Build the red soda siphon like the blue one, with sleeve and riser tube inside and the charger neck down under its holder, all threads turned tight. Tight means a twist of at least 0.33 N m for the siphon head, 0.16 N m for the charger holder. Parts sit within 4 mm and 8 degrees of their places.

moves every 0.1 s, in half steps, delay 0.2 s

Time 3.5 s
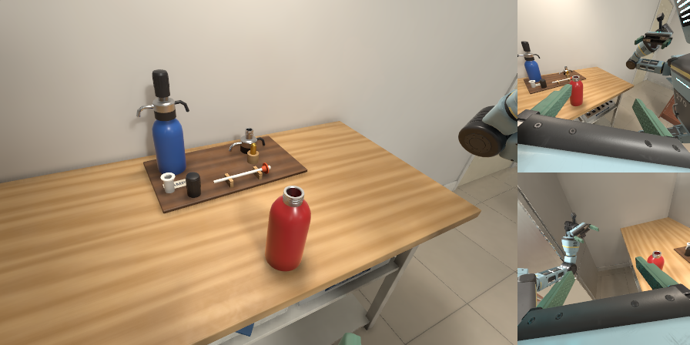C535 R599528329419531449448503585110e644570407 L533549266528514595595509471110e564604210

hold
B505500500
B518500500
B535499499
B546499498
B548499498
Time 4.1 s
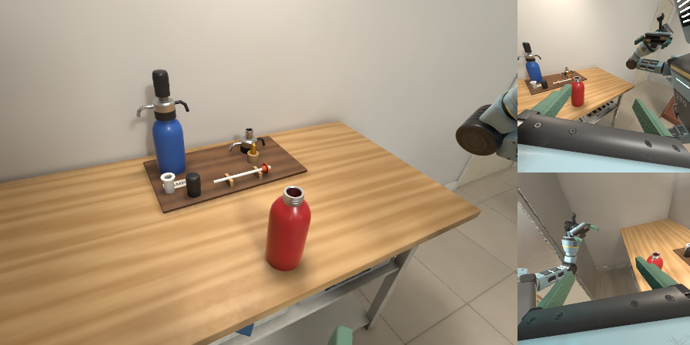C535 R594528331419531450448502585110e637570411 L528548269528514595595510471110e558604214

B541499499
B527499500
B511500500
B508503502
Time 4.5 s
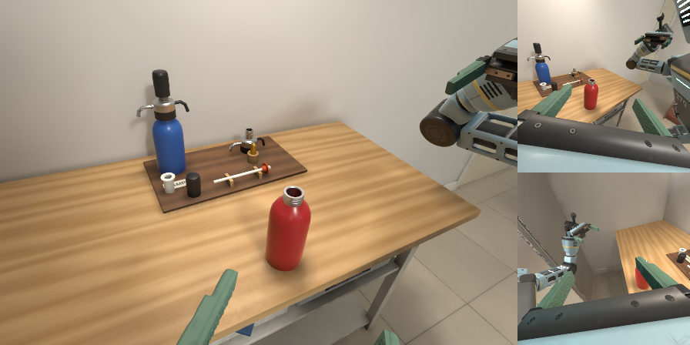C535 R577529341419531450448503585110e622570419 L510550278528514595595509470110e542604222

B517508504
B532512507
B544516509
B552519511
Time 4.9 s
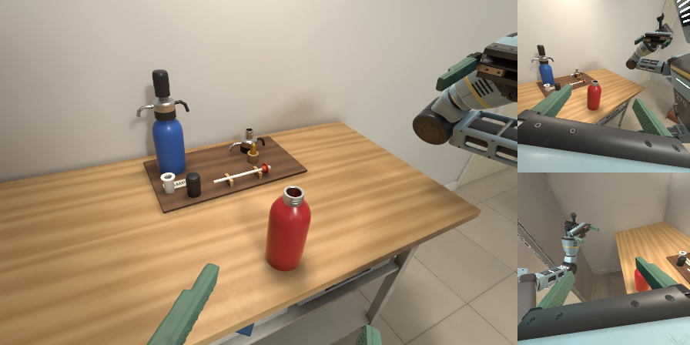C535 R570528340420531449447502585110e613570419 L504548277527514595595510471110e534604222

B557521512
B559521512
B558521512
B554520511
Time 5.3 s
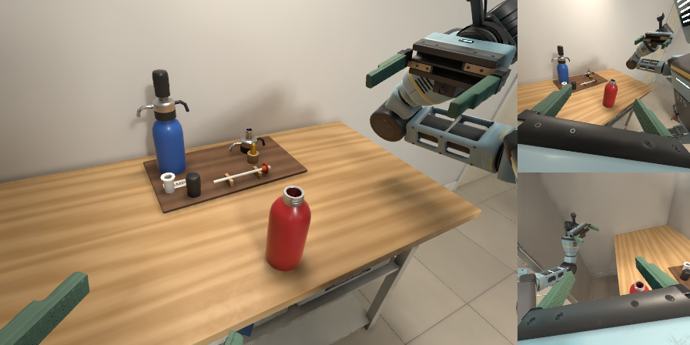C535 R542528340422531446444503583110e583570420 L479549274524514596596509475110e511604220

B547517510
B537514508
B526510505
B514505503
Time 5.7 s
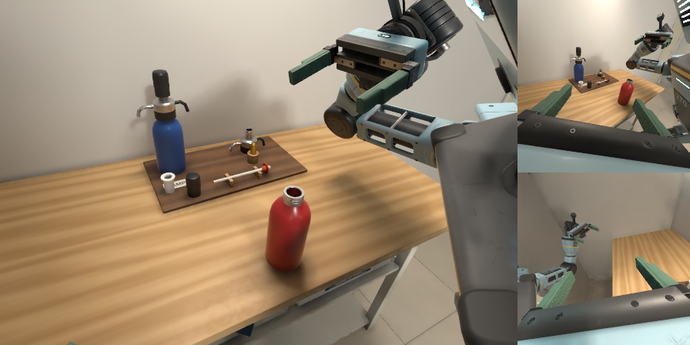C535 R517528339423531444442503581110e557570420 L456549271521514597597509478110e491604218

hold
hold
hold
hold
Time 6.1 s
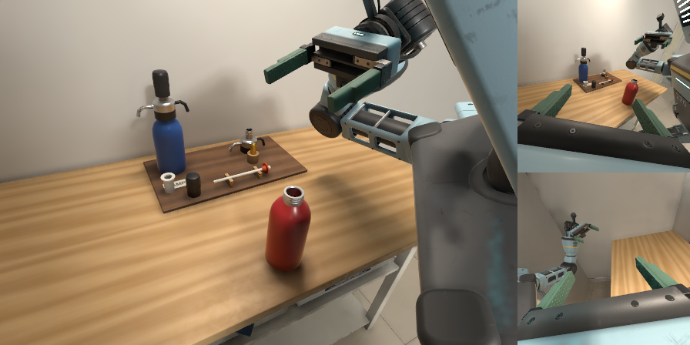C535 R514528338424531443441503581110e552570420 L453549271521514597597509478110e488604218

hold
hold
hold
L509502510498502499500e504500489
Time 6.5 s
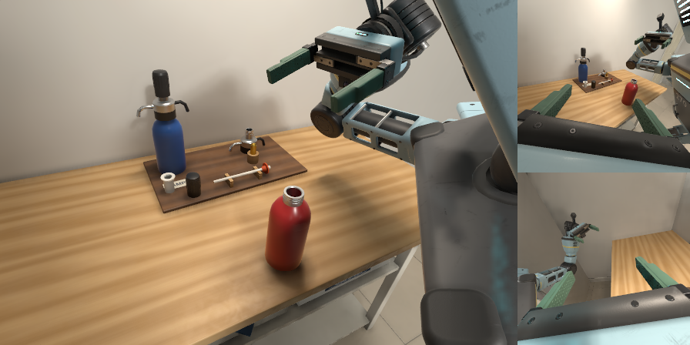C535 R514528338424531443441503581110e552570420 L453549271521514597597509478110e488604218

L520506522497504501500e507502479
L538512538495506503500
L552516553493508502500
L562518567491512501500
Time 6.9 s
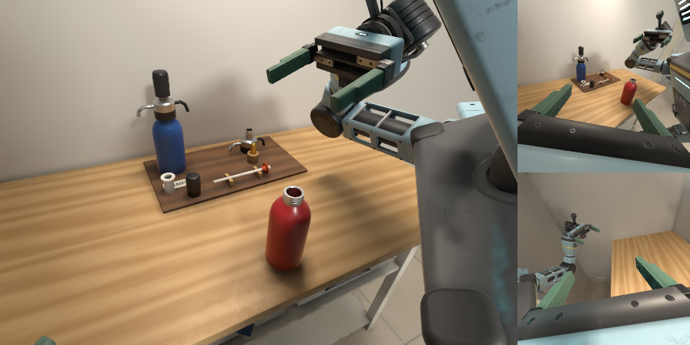C535 R514528338424531443441503581110e552570420 L457551275523516596596509475110e489604215

L564520572489514502500
L564522572491512501500
L563524570491512501500e504518537
L561530569491512501500
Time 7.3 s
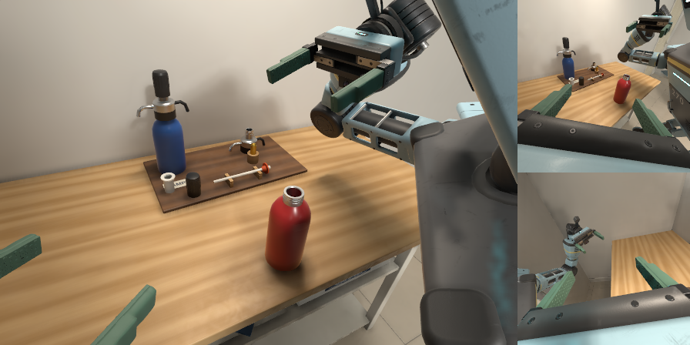C535 R514528338424531443441503581110e552570420 L471555291531523592594508466110e490608221

L560532571493514502500
L560538571494514500500
L559542569494512500500
L556546565494512500500
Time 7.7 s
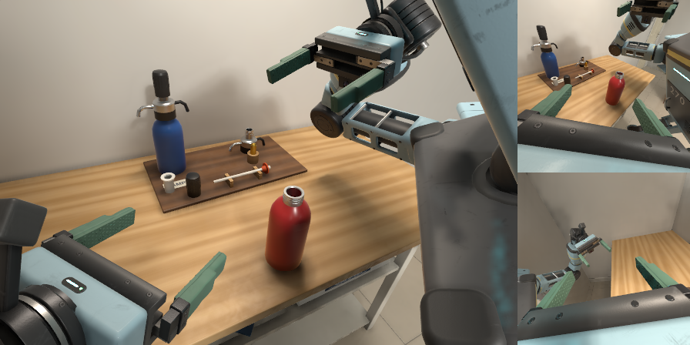C535 R514528338424531443441503581110e552570420 L484562306540529587590506457110e491612229

L555550563494512500500e523526539
L554556560494510498500e527530539
L552560558494510498500e530530531
L551564555494510500500e531528527
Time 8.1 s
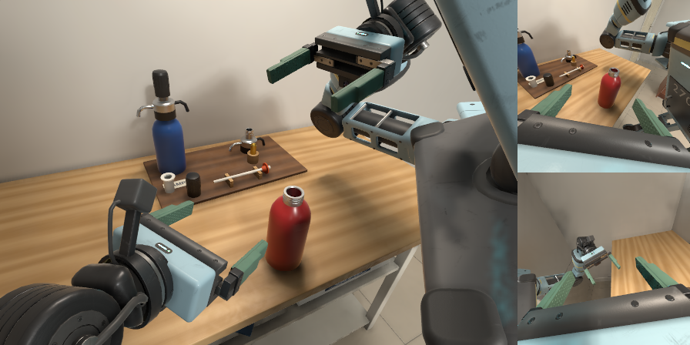C535 R514528338424531443441503581110e552570420 L496574320547533582586504449110e496617237

L548564552496510501500
L545566549496510499500
L538562543496508499500
L528544530498506499500
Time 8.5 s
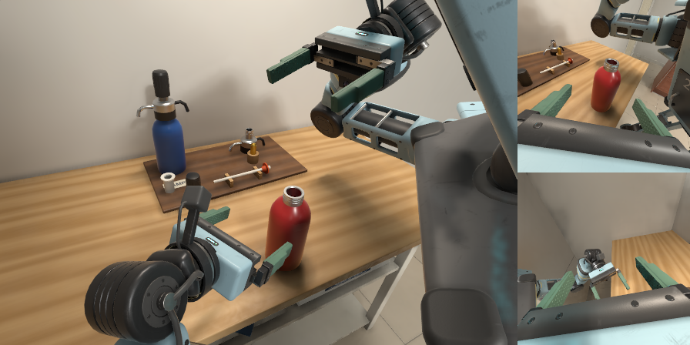C535 R514528338424531443441503581110e552570420 L507588332554535577582501442110e503623243

L518526517
L508514507
L503506503
L499502502
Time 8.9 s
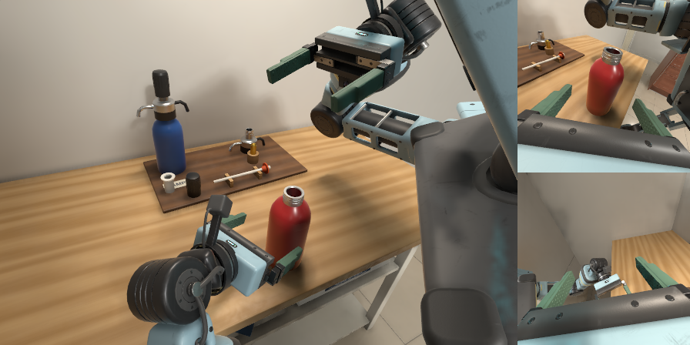C535 R514528338424531443441503581110e552570420 L511595336556536575580500440110e507626244

hold
hold
hold
L509502510498500499500
L518506523
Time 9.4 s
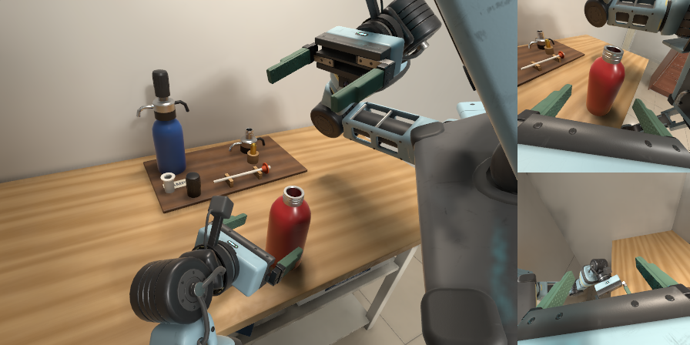C535 R514528338424531443441503581110e552570420 L511595336556536575580500440110e507626244

L528510535501502498500
L532512542501502498500e518508534
L534510543e518506535
L531506540e513504530
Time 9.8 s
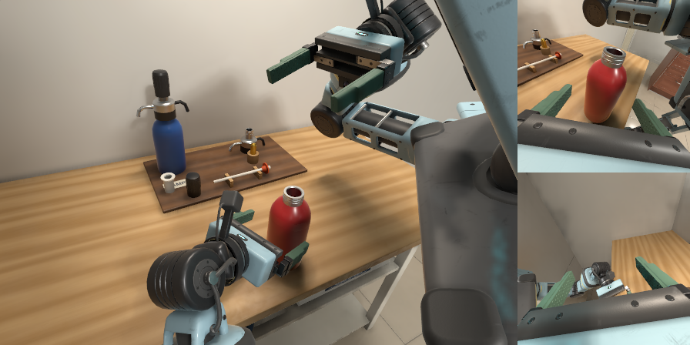C535 R514528338424531443441503581110e552570420 L516597343557535574579499439110e509627249

L525504532e511502523
L518502523
L511500512
L504502506
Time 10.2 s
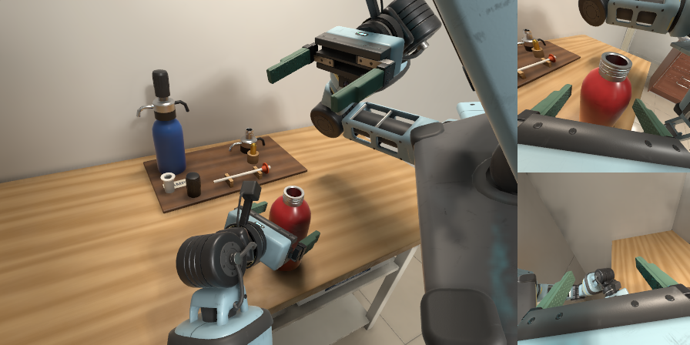C535 R514528338424531443441503581110e552570420 L522598350557535574579499439110e511627255

hold
hold
L500498500500500500461
hold
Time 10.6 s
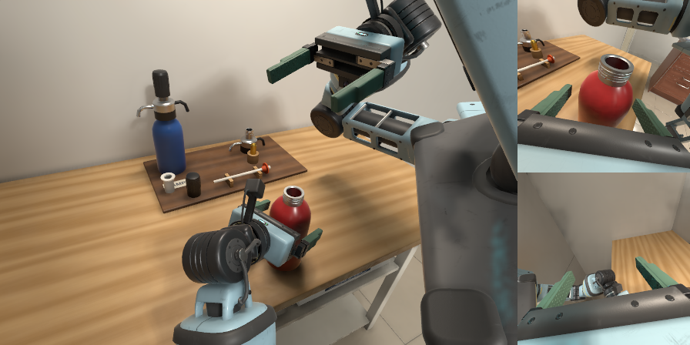C535 R514528338424531443441503581110e552570420 L522598351557535574579499439110e512627255

L500500500
hold
hold
hold
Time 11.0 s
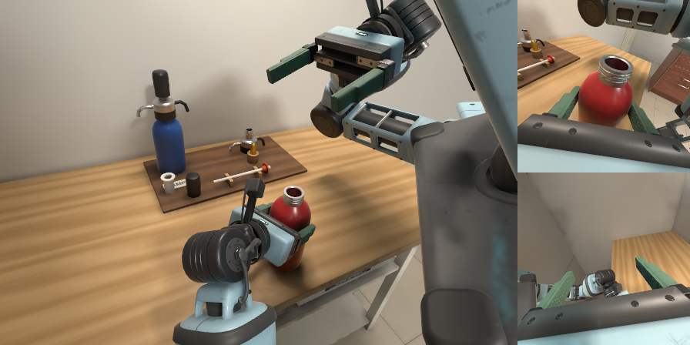C535 R514528338424531443441503581110e552570420 L522598351557535574579499439079e512627255

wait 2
R492502512502502494460 L500488500500500500490
R478502526502506488460 L494474500498498499500
R463504549505510479460 L473460504497490501500
R447510569508514469465 L447456507495482503500
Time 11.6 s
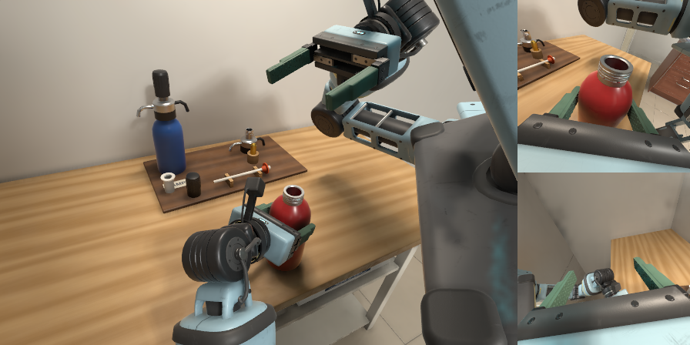C535 R512528341424535445443505582089e553570421 L522596351557536574580499440079e510626256

R438518578509520461500 L425464509492474504500
R433526581510524459500 L410476510492466504500
R432538576511528461500 L405486512495462503500e479482499
R434548571510530463500e504466506 L403490512497462503500e487488500
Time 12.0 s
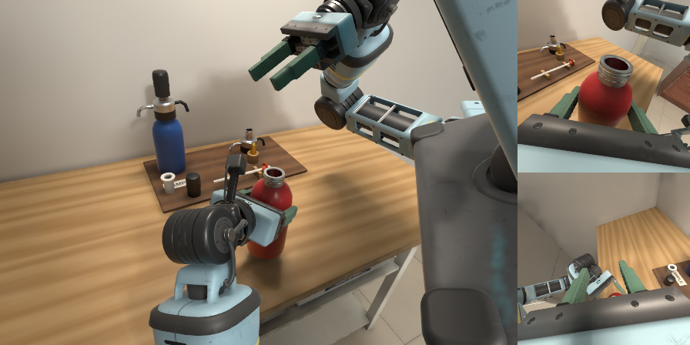C535 R499532357430558458457513589054e554564422 L507589353541541581590498456079e503620257

R434558564510532465500e503472503 L403494514499460502500
R438566559510532470500e500476500 L403500514504460501500
R440574552509530473500e500486500 L405508512506462500500
R442578548508530477500e493500496 L406512510509464499500
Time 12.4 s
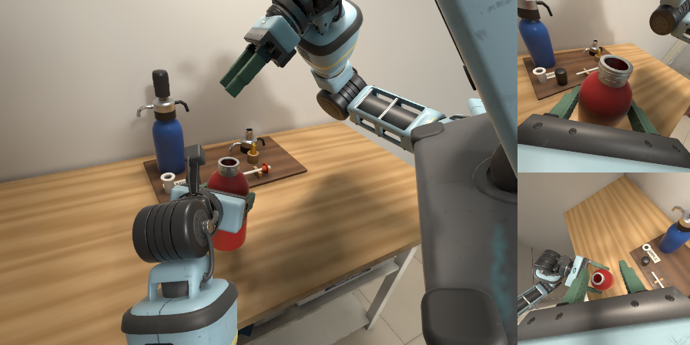C535 R485544371441577478482514597054e554558423 L486588356515542589599500483079e500618257

R444582542508528482500 L421520509509470499500
R447584537508526484500 L438526509509476499500
R448584535506524487500 L465526505506486500500
R451586534506522489500 L489524502
